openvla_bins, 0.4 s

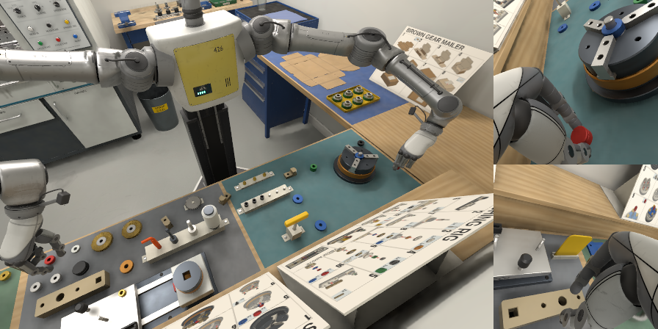R -494 245 575, 7 66 75, -28 73 -62, 10, tips 16 33 135, 17 71 136, 7 47 81, -11 43 71. L 585 1 865, 7 66 75, 75 -53 40, 8, tips 16 -34 134, 17 -69 136, 7 -48 72, -11 -44 63. Camera 732, -6 -66 -75

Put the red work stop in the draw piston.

128 128 128 128 128 128 26 128 128 128 128 128 128 128 128 128 128 128 128 77 91 98 130 146 149 0 128 128 128 128 128 128 128 128 125 128 127 126
